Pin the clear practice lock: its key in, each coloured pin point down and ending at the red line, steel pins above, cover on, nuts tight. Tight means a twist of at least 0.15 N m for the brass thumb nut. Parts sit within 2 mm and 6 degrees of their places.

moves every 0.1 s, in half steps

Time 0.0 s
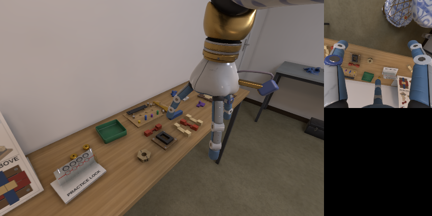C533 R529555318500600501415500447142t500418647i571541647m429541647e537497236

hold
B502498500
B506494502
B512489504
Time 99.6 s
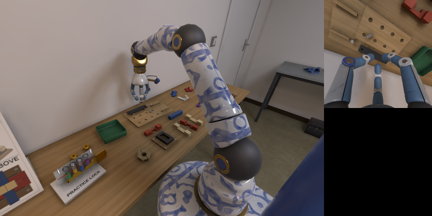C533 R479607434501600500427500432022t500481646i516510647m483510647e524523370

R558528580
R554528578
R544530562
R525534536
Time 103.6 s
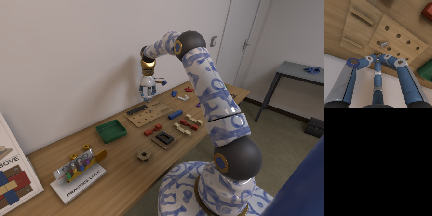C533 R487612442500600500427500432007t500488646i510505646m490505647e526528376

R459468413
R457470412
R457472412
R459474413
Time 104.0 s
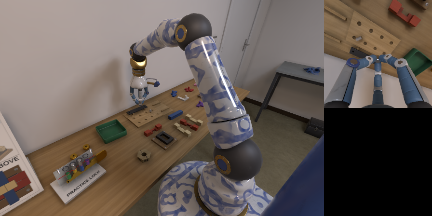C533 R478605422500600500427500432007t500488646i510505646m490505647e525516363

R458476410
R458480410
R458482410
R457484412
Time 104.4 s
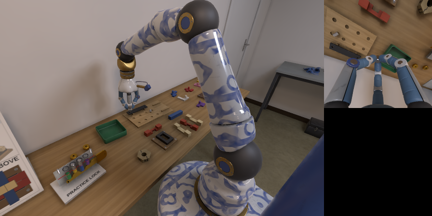C533 R469601402500600500427500432007t500488646i510505646m490505647e525509352

R457484412
R458486410
R458486410
R458486410500500500500
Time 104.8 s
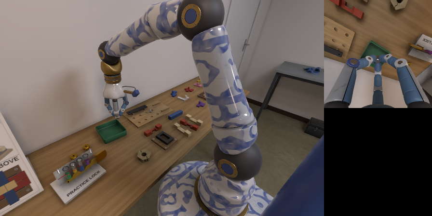C533 R460598382500600500427500432007t500488646i510505646m490505647e524505343

R456488409
R456490409
R458492410
R458492410
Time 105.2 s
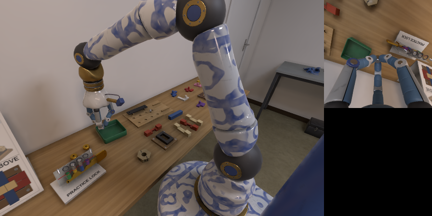C533 R451596364500600500427500432007t500488646i510505646m490505647e522504336

R456496409
R456500409
R457502412
R457502412
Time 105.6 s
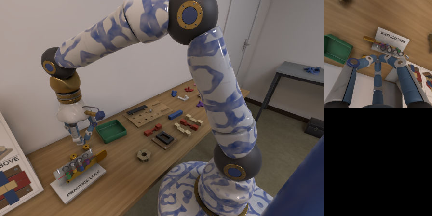C533 R441596341500600500427500432007t500488646i510505646m490505647e517505331

R457504412
R461506418500500500500
R475516444i487495493m512492492
R487524472
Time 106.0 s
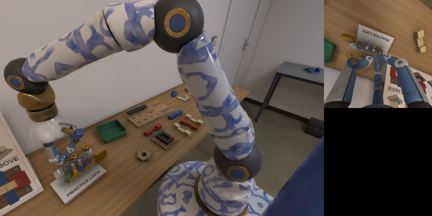C533 R434599326500600500427501432007t500488646i510505646m490505647e510508327

R496518489
R499506497
hold
hold
hold
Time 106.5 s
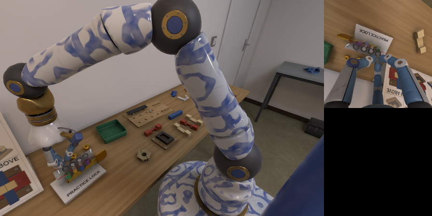C533 R433600325500600500427500432007t500488646i509505646m490505647e509509327

hold
hold
R500510500
R500522500
R500524500
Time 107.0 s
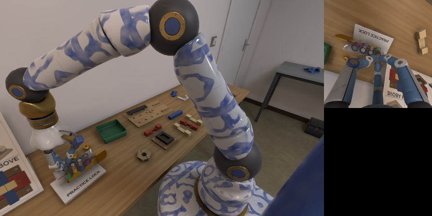C533 R433604325500600500427500432007t500488646i509505646m490505647e508509327

R500520500i488494493m513493492
R500518500
R500516500
R500510500
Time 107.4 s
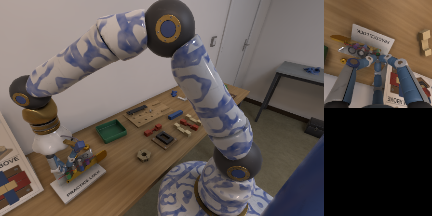C533 R433607325500600500427500432007t500488646i510505646m490505646e507510327

hold
hold
Rt500505498i494497497m506497497
Rt500501500i499500500m501500500
Rt500499500i501500500m499500500
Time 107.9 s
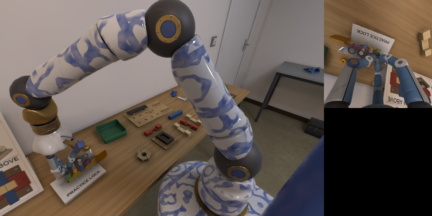C533 R433607325500600500427500432009t500487647i510505647m490506647e507510327

Rt500498500i501501500m499501500
Rt500498500i502501500m498501500
Rt500497500i502502500m497501500
Rt500493500i507504500m493504500
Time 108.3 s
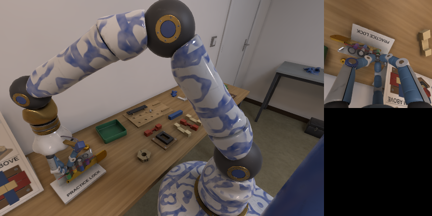C533 R433607325500600500427500432013t500484647i512506646m488507646e507510327

Rt500493500i507505500m493505500
Rt500494500i507505500m493504500
Rt500496500m497502500
R500488500t500499500i502501500m501500500
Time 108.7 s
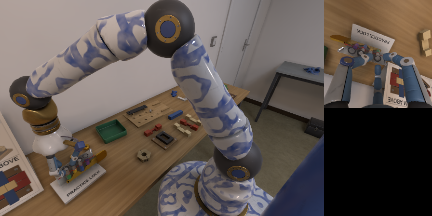C533 R433607325500600500427500432028t500478646i519511646m481511646e507510327

R500468500t500506498i493496497m508496497
R500456500t500516493i481489490m518489490
R500456500t500523488i472484482m527484482
R500468500t500496502i505502503m496502503
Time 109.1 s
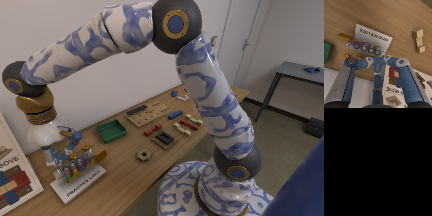C533 R433599325500600500427500432000t500491641i506502639m494502640e510509327

R500484500t500489506i511507507m489508507
hold
hold
Ri502502501m497502501
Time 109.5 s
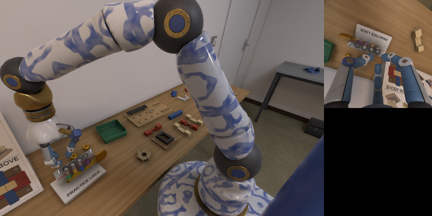C533 R433597325500600500427500432022t500481647i516509646m484510646e510508327

Rt500491503i509505503m491505503
Rt500472506i526515506m474515506
Rt500451503i543524503m458524503
Rt500452497i544526497m456525497
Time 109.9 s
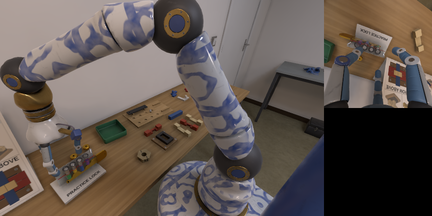C533 R433597325500600500427500432098t500442652i549528652m452528652e510508327

Rt500469495i531518494m469517494
Rt500483495i515509495
hold
hold
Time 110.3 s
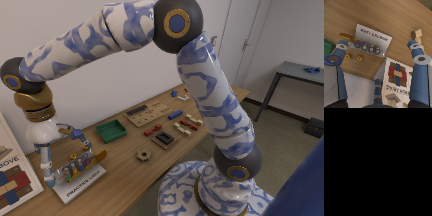C533 R433597325500600500427500432142t500417647i570541647m429540647e510508327

Rt500500499
R502500505500502500500t500508500i497498500m503499500
R508504526500514500500t500513500i492496500m508496500
R516508551500526500500t500513500i490494500m510494500
